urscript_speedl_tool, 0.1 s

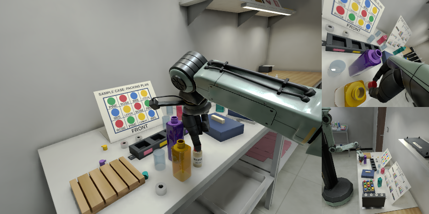R 94 295 473, 16 98 -11, 15 9 98, 8, tips 19 36 148, 21 75 150, 8 52 88, -13 48 78. Base. Camera 378, -2 33 94, 100 7 0

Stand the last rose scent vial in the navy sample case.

speedl(in_tool([-0.001, -0.001, -0.009, 0.00, 0.00, 0.00]), a=5)
rq_move(255)
set_thumb([0.001, 0.013, -0.008])
set_index([0.005, -0.010, -0.007])
set_middle([0.000, 0.004, -0.010])
set_ring([0.000, 0.000, -0.011])
set_base([0.000, 0.000, 0.00])
